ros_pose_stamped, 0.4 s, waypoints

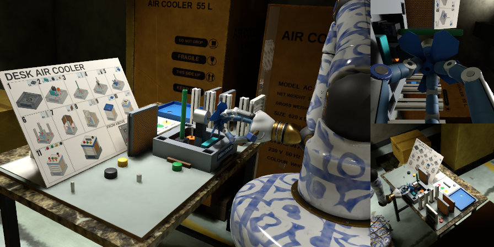R 409 -282 144, 100 1 0, 0 -49 87, 16, tips 0 -25 147, 10 6 146, -10 6 146. Base. Camera 45 583 437, 47 -82 -32, -85 -52 6
pose: {position: {x: 0.4087, y: -0.2818, z: 0.1439}, orientation: {x: 0.607, y: 0.361, z: 0.613, w: 0.354}}
gripper: {position: 0.0158}
thumb: {thumb_x: 0.0000, thumb_y: -0.0246, thumb_z: 0.1467}
index: {index_x: 0.0100, index_y: 0.0060, index_z: 0.1457}
middle: {middle_x: -0.0099, middle_y: 0.0055, middle_z: 0.1456}
base: {forward: 0.0000, left: 0.0000, turn_left: 0.000}

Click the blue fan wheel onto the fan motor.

pose: {position: {x: 0.4171, y: -0.2822, z: 0.1451}, orientation: {x: 0.619, y: 0.361, z: 0.610, w: 0.338}}
gripper: {position: 0.0006}
thumb: {thumb_x: 0.0000, thumb_y: -0.0140, thumb_z: 0.1425}
index: {index_x: 0.0026, index_y: -0.0016, index_z: 0.1406}
middle: {middle_x: -0.0018, middle_y: -0.0013, middle_z: 0.1406}
base: {forward: 0.0001, left: 0.0000, turn_left: 0.000}
